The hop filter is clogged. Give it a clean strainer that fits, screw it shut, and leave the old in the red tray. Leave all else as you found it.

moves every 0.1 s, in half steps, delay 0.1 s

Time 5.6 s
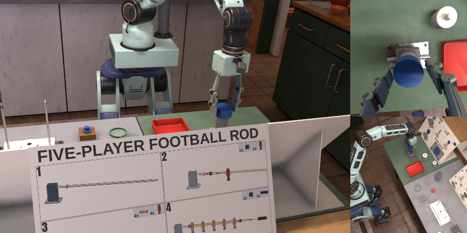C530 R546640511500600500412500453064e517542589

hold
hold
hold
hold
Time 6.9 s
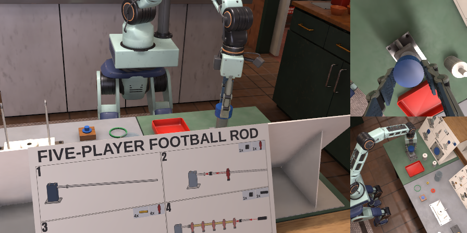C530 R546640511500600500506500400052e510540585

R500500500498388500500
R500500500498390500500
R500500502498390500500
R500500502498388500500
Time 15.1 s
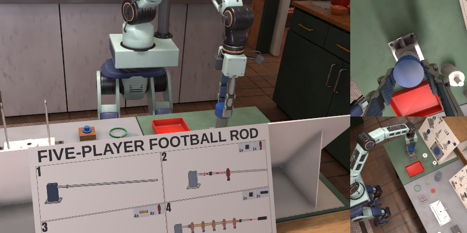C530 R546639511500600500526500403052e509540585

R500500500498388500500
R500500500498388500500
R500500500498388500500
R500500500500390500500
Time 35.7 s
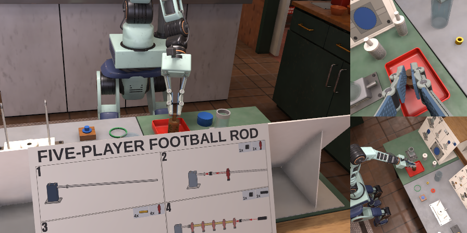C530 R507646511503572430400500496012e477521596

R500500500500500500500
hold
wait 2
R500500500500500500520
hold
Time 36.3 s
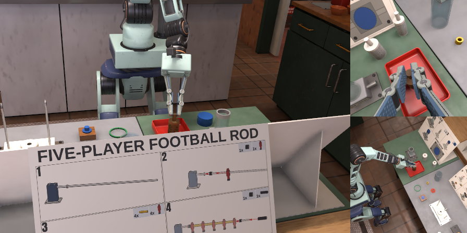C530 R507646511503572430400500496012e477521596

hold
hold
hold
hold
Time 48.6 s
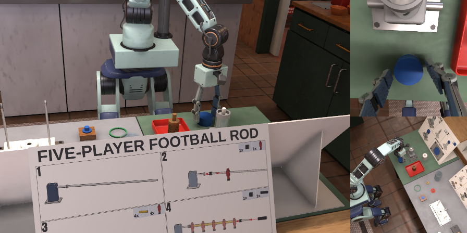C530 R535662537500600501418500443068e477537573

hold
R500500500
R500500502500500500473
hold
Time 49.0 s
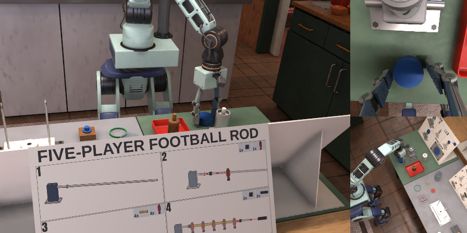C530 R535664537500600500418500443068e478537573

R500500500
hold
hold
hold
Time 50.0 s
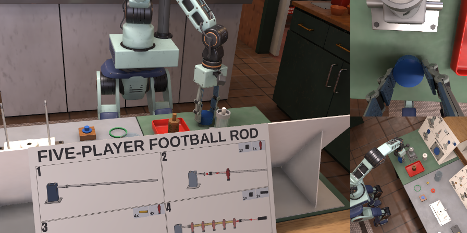C530 R535661537500600500418500443052e477536574

R511410475500498500500
R516408465
R519410454
R523418446
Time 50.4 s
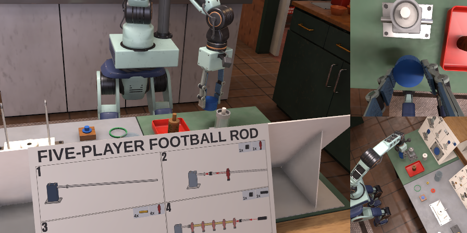C530 R537643532500600500418500442052e474532578

R529442435
R531468427500498500500
R529502433
R521526446
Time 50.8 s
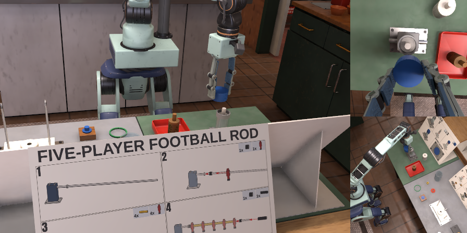C530 R542629518500600501419500442052e478537573

R513534469
R505526488
R500514498
hold
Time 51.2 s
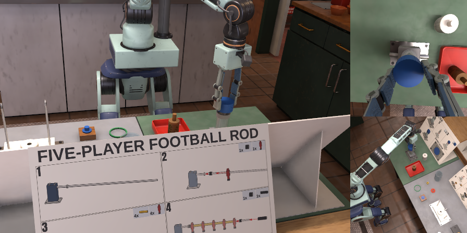C530 R546635511500600501419500442052e482544568

hold
hold
hold
R500504500
R500508500
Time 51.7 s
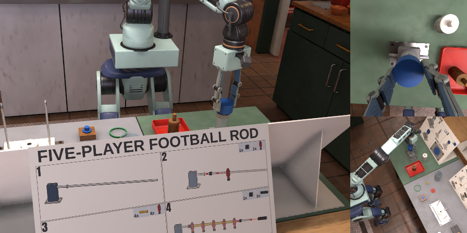C530 R545636511500600500419500442052e482544568

R500512502
R500512502
R500510500
R500508498
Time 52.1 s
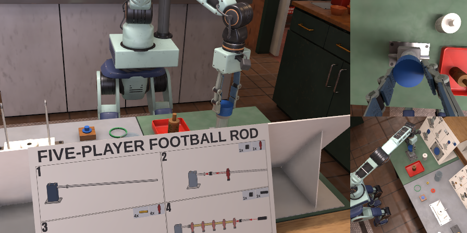C530 R545638511500600500419500442052e482544567

R500506500
R500500500
hold
hold
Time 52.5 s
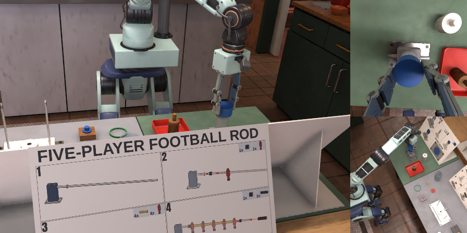C530 R545638511500600500419500442052e482544567

hold
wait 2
R500502500500514500500
R500502500500532500500
R500502500500552500500
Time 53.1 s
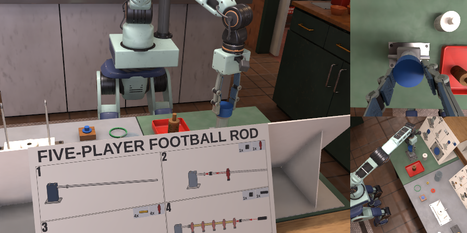C530 R545638511500600500415500448052e482544567

R500502500500570500500
R500504500500586500500
R500504500500600500500
R500504500500608500500
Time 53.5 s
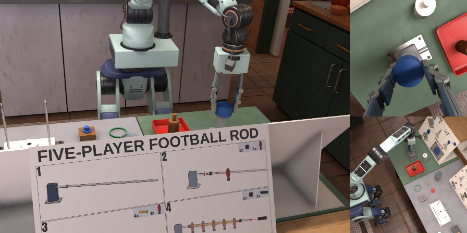C530 R545639511500600500400500502052e485543569

R500504500500608500500
R500504500500610500500
R500504500500608500500
R498504500500608498500
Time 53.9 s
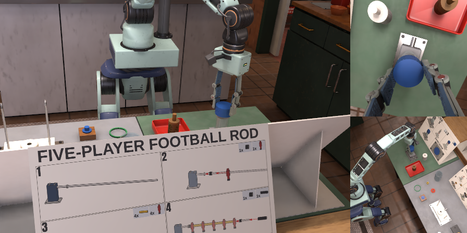C530 R546639511500600500433500574053e490540573

R498504500500608498500
R498504500500610500500
R498504500500610500500
R498504500500610500500
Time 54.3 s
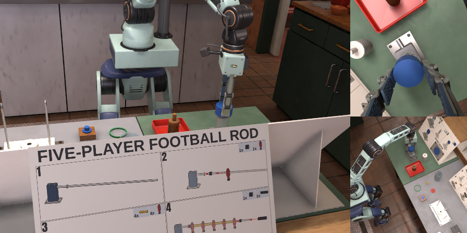C530 R546639511500600500509500600053e494539576

R498504500502608500500
R498504500502608500500
R498504500502610500500
R498504500502610498500
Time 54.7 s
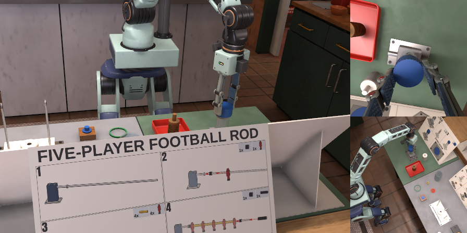C530 R546639511500600500578500562053e499539579

R500504500502608498500
R500504500502608498500
R500504500500610498500
R500504500500608498500
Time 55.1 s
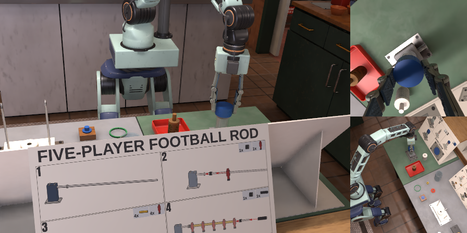C530 R546639511499600500599501485053e504539582

R500504500500608498500
R500504500500608498500
R500504500500608498500
R500504500498608498500
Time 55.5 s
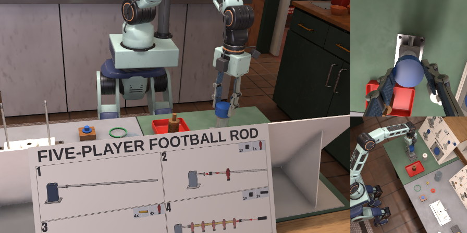C530 R546639511500600501557501418053e509540585

R500504500498610498500
R500504500498610500500
R500502500498608500500
R500504500498608500500
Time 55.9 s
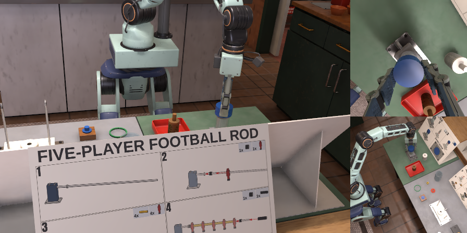C530 R546639511500600501478501402052e513541587

R500504500500604500500
R500502500500588500500
R500502500500568502500
R500502498500542502500
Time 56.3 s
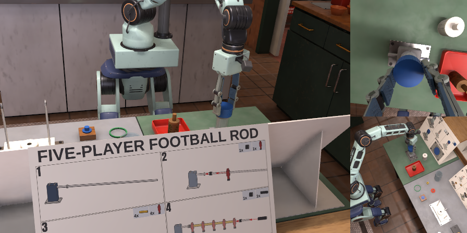C530 R546639511500600500420500440052e518543590

R500502498500522500513
hold
R500502498500502502500
hold
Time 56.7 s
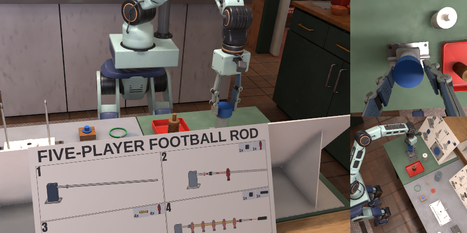C530 R546639511500600500412500453064e519543591

R500500502500500500500
hold
hold
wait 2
R500500500500470500500
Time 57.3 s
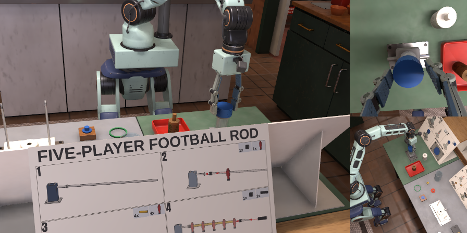C530 R546639511500600500412500453066e519543591

R500500500500436500500
R500500498500412500500
R500500498500396500500
R500500500500390500500
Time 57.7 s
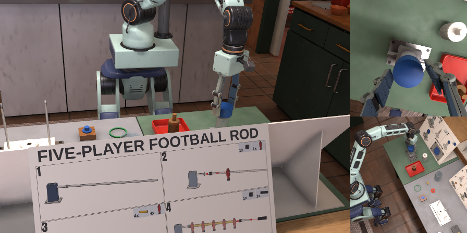C530 R546639511500600500438500422066e517542589

R500500500500388500500
R500500500500388500500
R500500500498390500500
R500500500500388500500
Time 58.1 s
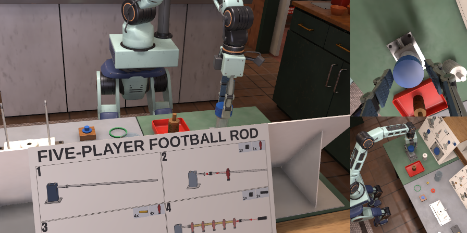C530 R546639511500600500516500401066e511541586

R500500500500390500500
R500500500500388500500
R500498500500390500500
R500500500500390500500
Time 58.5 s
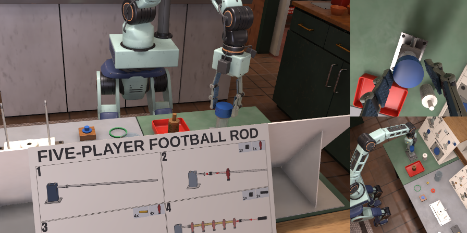C530 R546639511500600500585500447066e506539584

R500500500500390500500
R500500500500390500500
R500500500500390502500
R500500500500390502500
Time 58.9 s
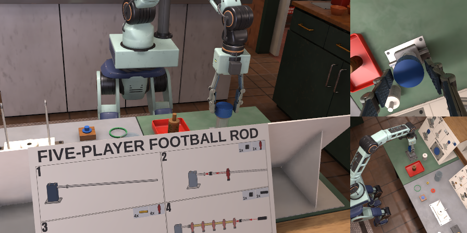C530 R546639511500600500596500527066e501539580

R500500500500388500500
R500500500500388500500
R500500500500388500500
R500500500500390500500
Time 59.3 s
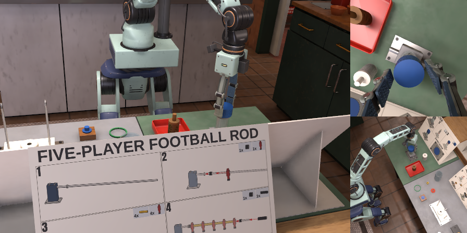C530 R545639511500600500544500590066e497539577

R500500500500390500500
R500500500500388500500
R500500500500390500500
R500500500500390500500
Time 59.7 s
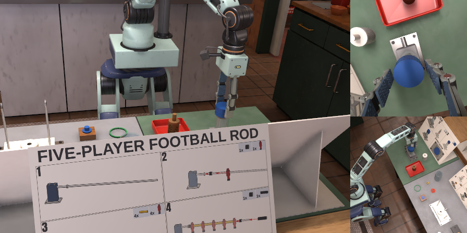C530 R546639511500600500463500593066e492540574

R500500500500390500500
R500500500500390500500
R500500500498388500500
R500500500498388500500
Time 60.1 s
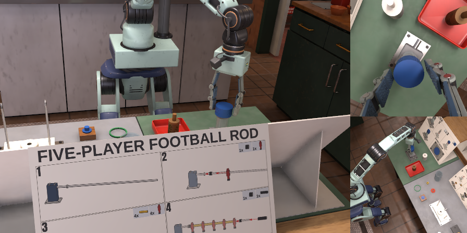C530 R545639511500600500407500536066e487542570

R500500500500392500500
R500500500500406500500
R500500500500426500476
R500500500500456500500
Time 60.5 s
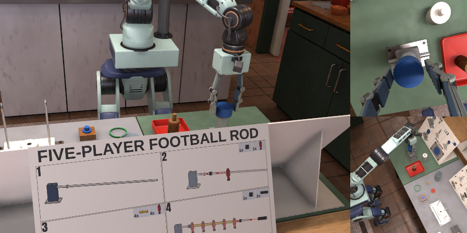C530 R545639511500600500409500458066e483544567

R500500498500484500500
hold
hold
hold
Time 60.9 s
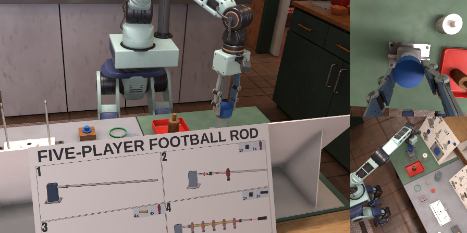C530 R545639511500600500419500441053e482545566

hold
R500502500500532500500
R500502500500566500500
R500502500500590500500
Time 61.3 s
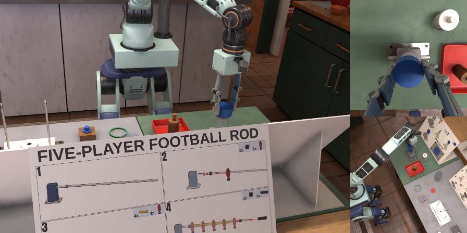C530 R545639511500600500411500455052e482545567

R500502500500602500500
R500502500500608500500
R500502500500610500500
R500502500500612500500
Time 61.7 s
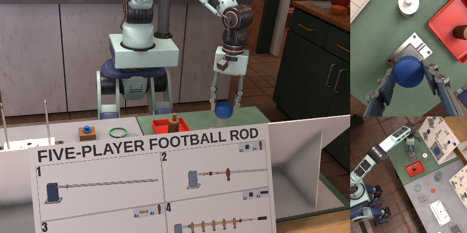C530 R545639511500600500405500530052e486542570

R500502500500612498500
R500502500500610498500
R500502500500610498500
R502502500500612500500
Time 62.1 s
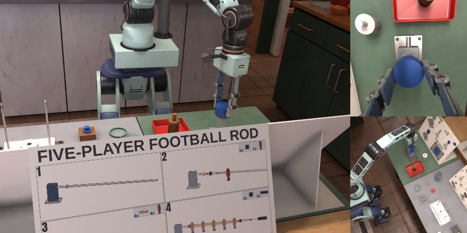C530 R545639511500600500458500591052e491540573

R502502500500612500500
R502502498500612500500
R500502498500610500500
R500502498500612498500
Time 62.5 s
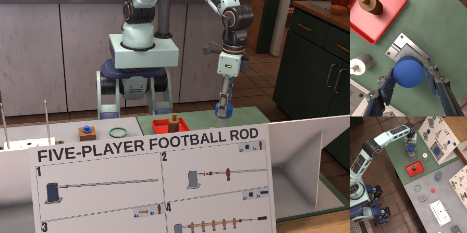C530 R545639511500600500540500592052e496539577

R500502498500610498500
R500502498500612498500
R500502498500612498500
R500502498500612498500
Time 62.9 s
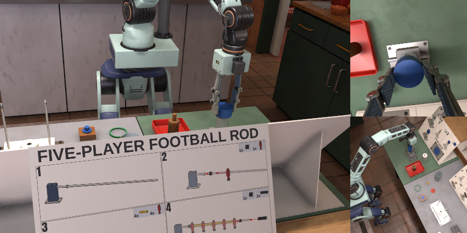C530 R546639511500600500595500532052e501539580

R500502498500612498500
R500502498500610498500
R500502498500610498500
R498502498498612498500
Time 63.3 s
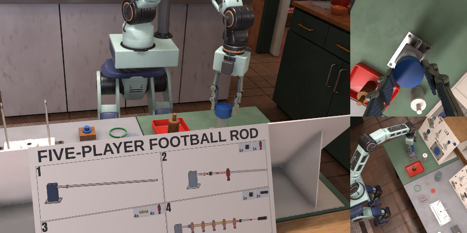C530 R546639511499600501587501451052e506539583

R498502498498612498500
R498502498498610500500
R498502500498612500500
R498502500498612500500
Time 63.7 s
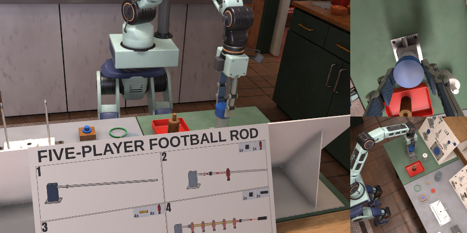C530 R546639511500600501522501402052e510540585

R498502500498610500500
R498502500500612500500
R498502500500608500500
R498502500500588502500
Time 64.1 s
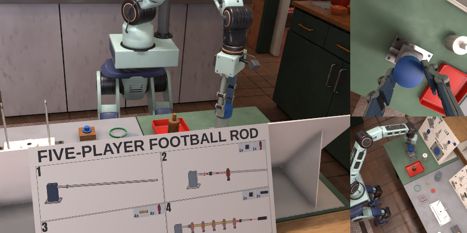C530 R546640511501600500442501419052e515542588

R498502500500566502500
R498500500500542500500
R498500500500522500513
hold
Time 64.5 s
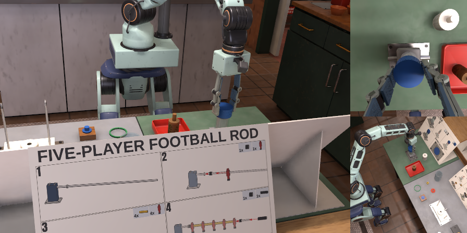C530 R546640511500600500413500451052e519543590

R498500500500502500500
R502500500
hold
R502500500500500500500
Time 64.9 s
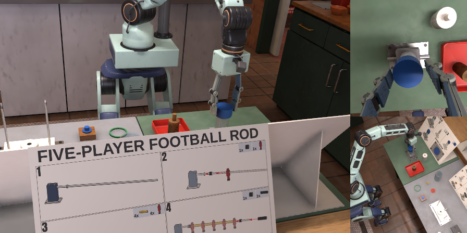C530 R546640511500600500412500453066e519543590

hold
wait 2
R500500500500470500500
R500500500500436502500
R500500500500412502500
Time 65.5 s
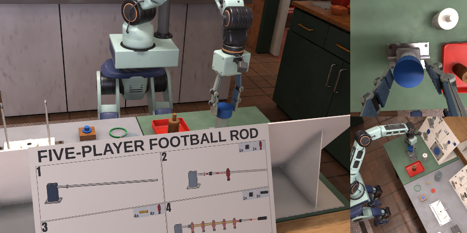C530 R546640511500600500416500446066e518543590

R500500500500398500500
R498500500500392500500
R500500500500392500500
R502500500500392500500
